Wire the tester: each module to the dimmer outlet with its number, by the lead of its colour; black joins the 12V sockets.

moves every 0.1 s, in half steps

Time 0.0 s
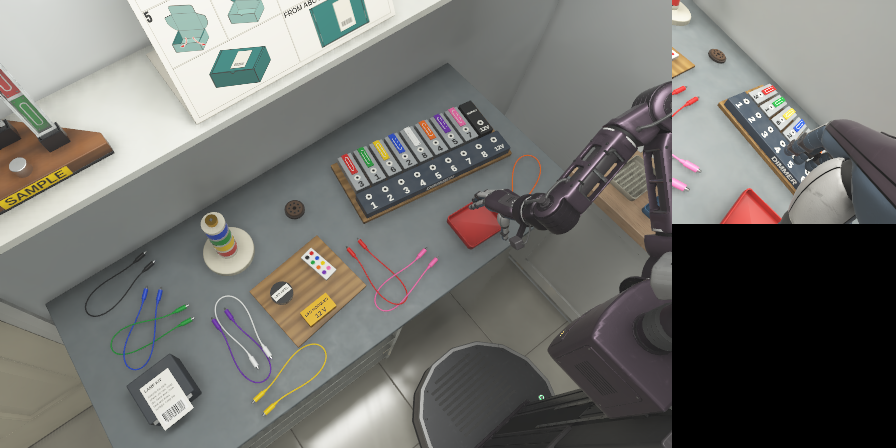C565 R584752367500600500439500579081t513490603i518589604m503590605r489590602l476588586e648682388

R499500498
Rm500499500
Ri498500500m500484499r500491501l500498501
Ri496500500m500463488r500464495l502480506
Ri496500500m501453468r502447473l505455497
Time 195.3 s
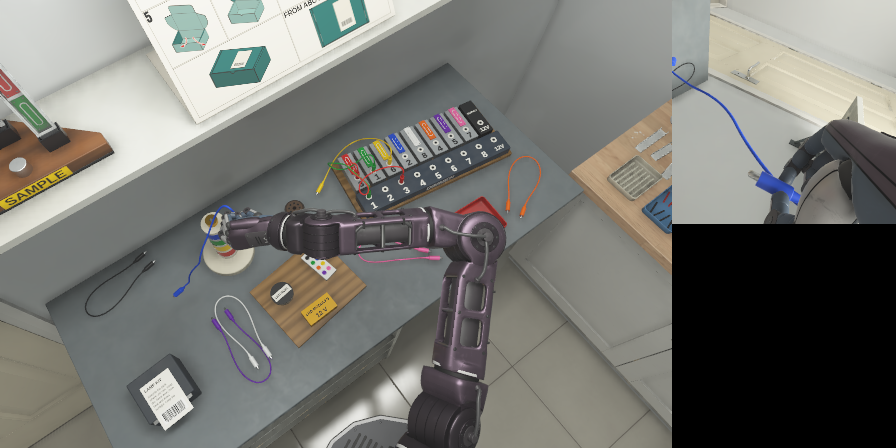C565 R457703350449537577417500445000t514529590i516547592m506537553r492536547l481535543e564696332

B457447433
R503496494 B457447432
Rt505524483 B456446432
B457448434
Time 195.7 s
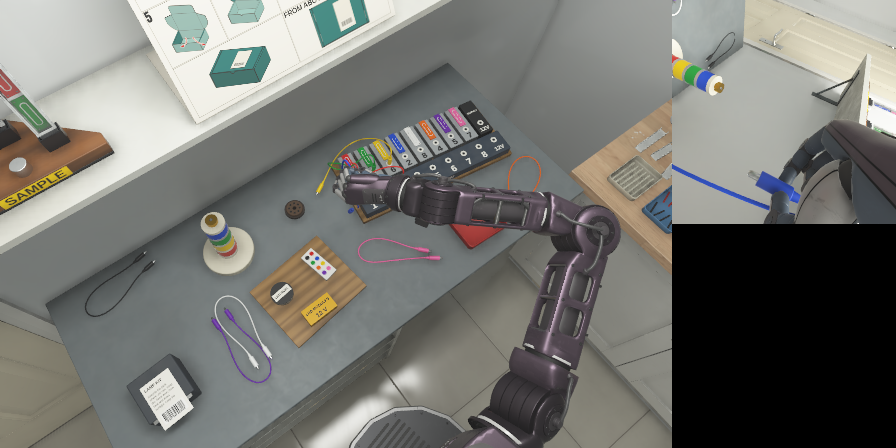C565 R511703372464537586408500462000t514529590i516547592m506537553r492536547l481535543e612695333

B461452439
B466458447
B472465456
B479473466
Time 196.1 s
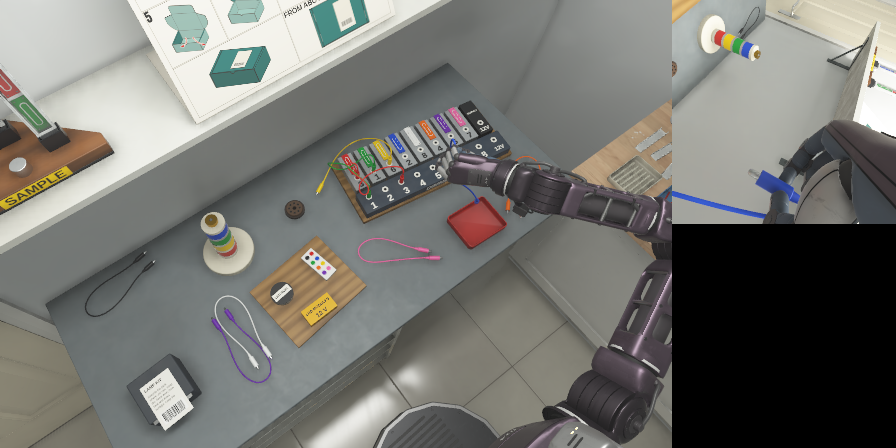C565 R559702380478537590403500477000t515529590i516547592m506537553r492536547l481535543e651695327

B487483478
B494492489
hold
hold
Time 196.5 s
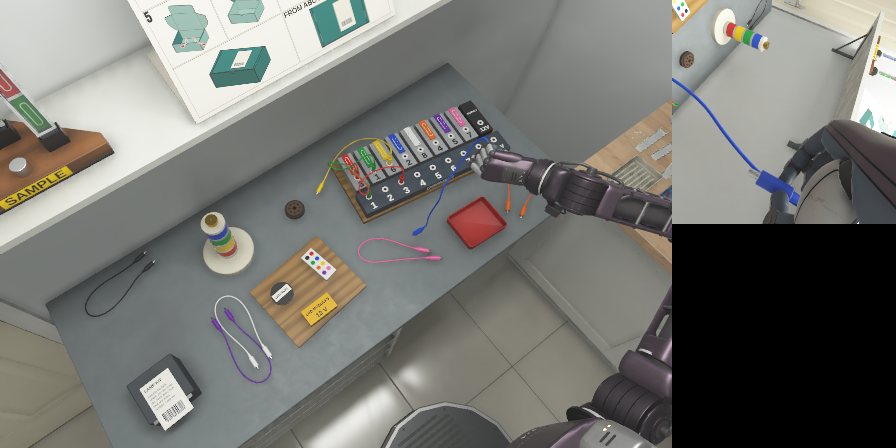C565 R570702381482537591402500481000t515529590i516547592m506537553r492536547l481535543e661695325

hold
hold
hold
hold
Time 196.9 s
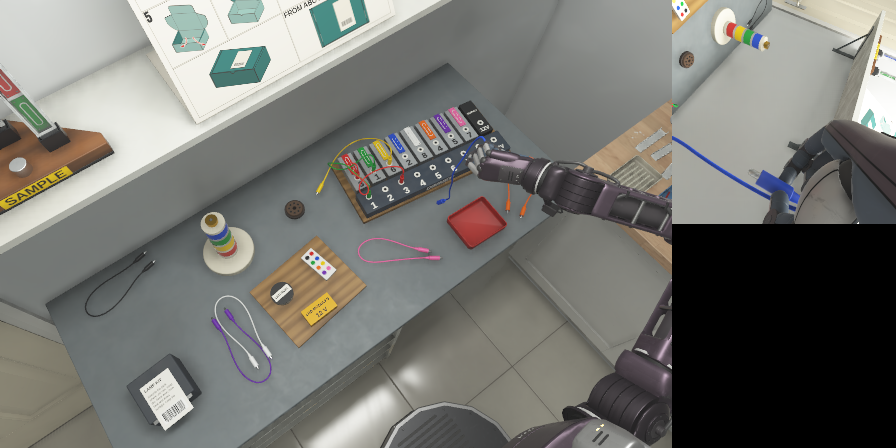C565 R570703382482537591402500481000t515529590i516547592m506537553r492536547l481535543e661695324

hold
hold
hold
hold
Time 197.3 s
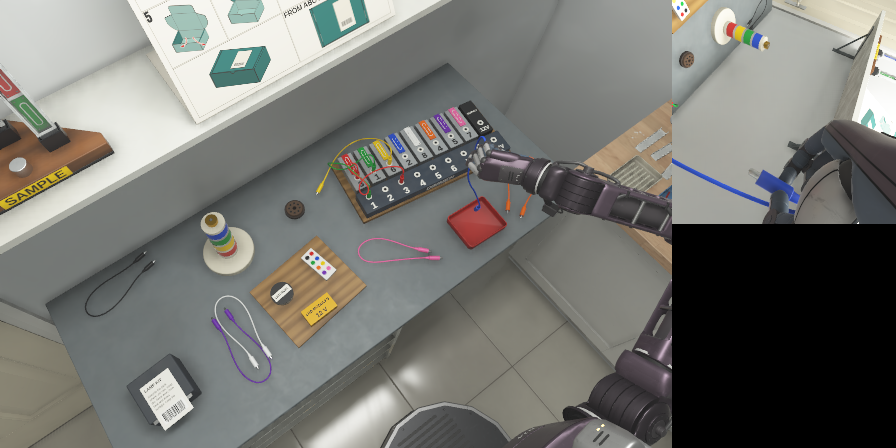C565 R570703382482537591402500481000t515529590i516547592m506537553r492536547l481535543e661695325

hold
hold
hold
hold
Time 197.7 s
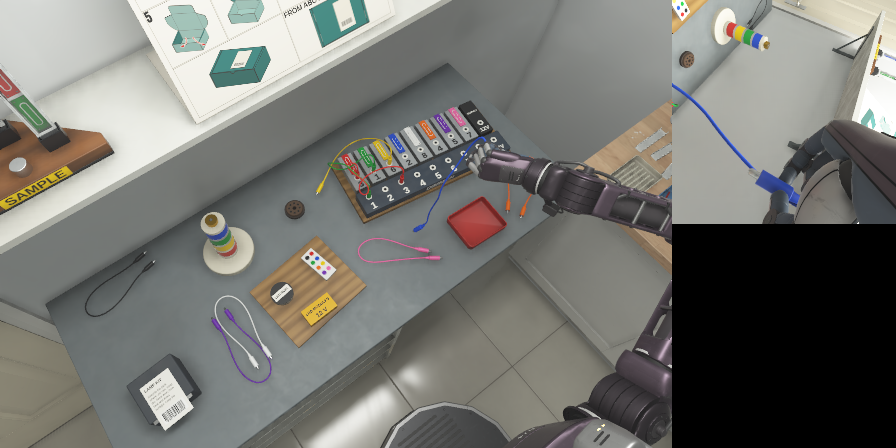C565 R570703382482537591402500481000t515529590i516547592m506537553r492536547l481535543e661695324

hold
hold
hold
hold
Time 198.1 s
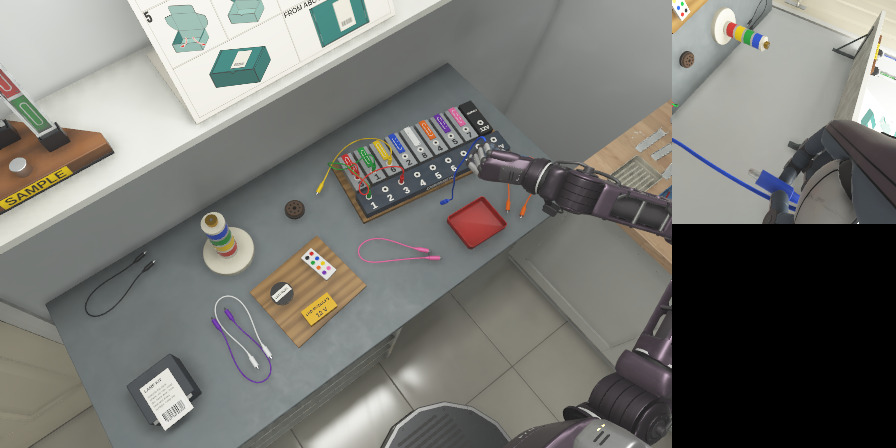C565 R570703382482537591402500481000t515529590i516547592m506537553r492536547l481535543e661695324

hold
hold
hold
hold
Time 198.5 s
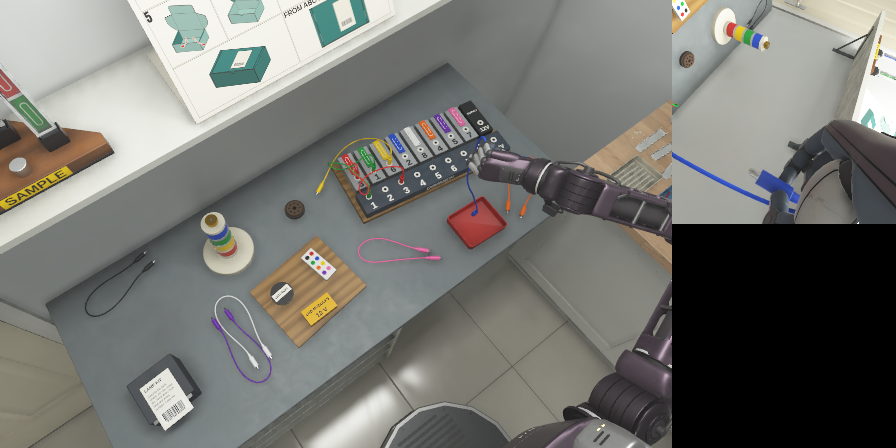C565 R570703382482537591402500481000t515529590i516547592m506537553r492536547l481535543e661695324

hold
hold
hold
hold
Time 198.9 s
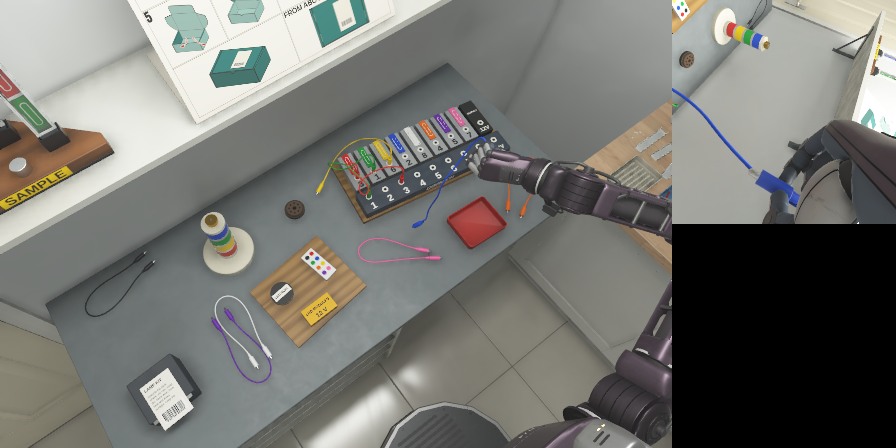C565 R570703382482537591402500481000t515529590i516547592m506537553r492536547l481535543e661695324

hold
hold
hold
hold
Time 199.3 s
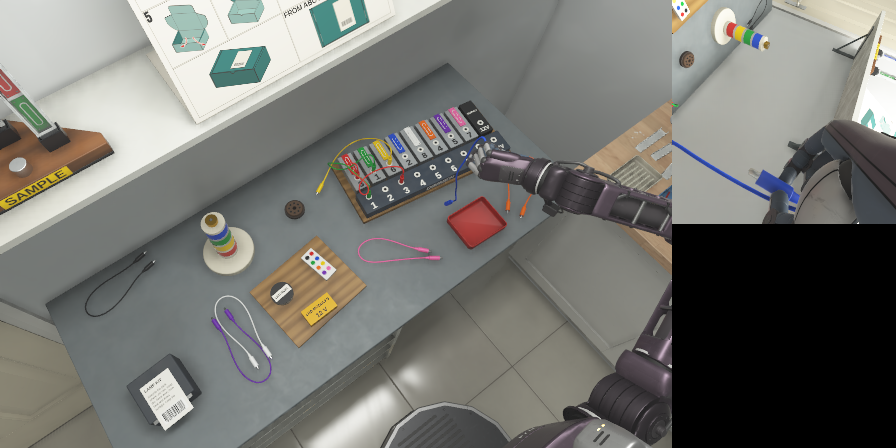C565 R570703382482537591402500481000t515529590i516547592m506537553r492536547l481535543e661695324

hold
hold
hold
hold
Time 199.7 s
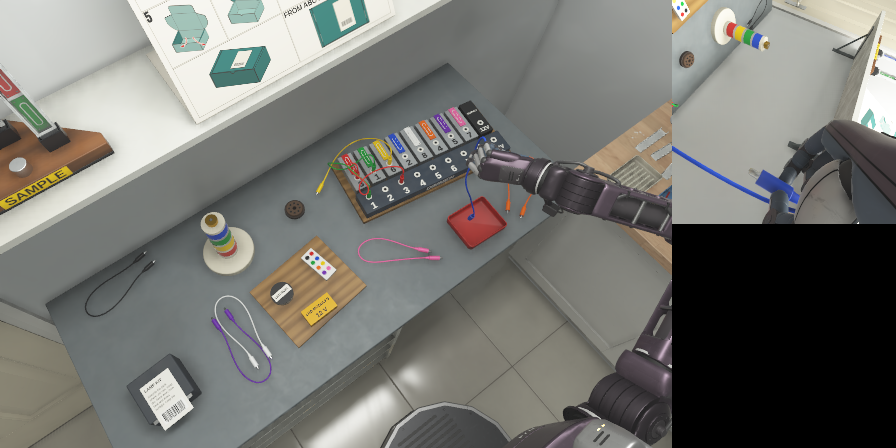C565 R570703382482537591402500481000t515529590i516547592m506537553r492536547l481535543e661695324

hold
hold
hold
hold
